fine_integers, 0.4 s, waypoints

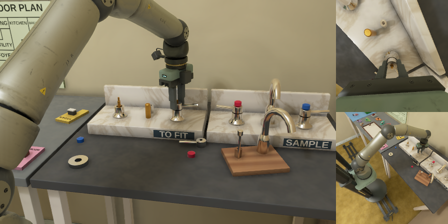R 668 -171 92, 1 -1 -100, 88 -48 2, 27. Base. Camera -247 -346 460, 90 20 -39, 21 -98 -3
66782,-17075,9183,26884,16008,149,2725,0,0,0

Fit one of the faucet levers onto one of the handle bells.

66709,-17022,9033,26968,16057,61,4125,1,15,0
